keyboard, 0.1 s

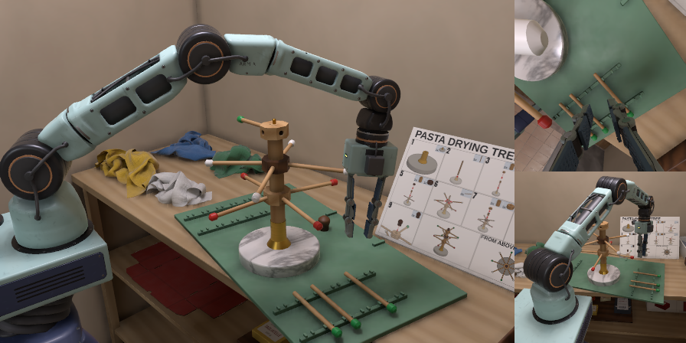R 190 536 976, -12 99 -10, 99 13 5, 28. Base. Camera 700, -2 38 93, 100 5 0

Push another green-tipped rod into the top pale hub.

> d5 f23 s6 k1 q7
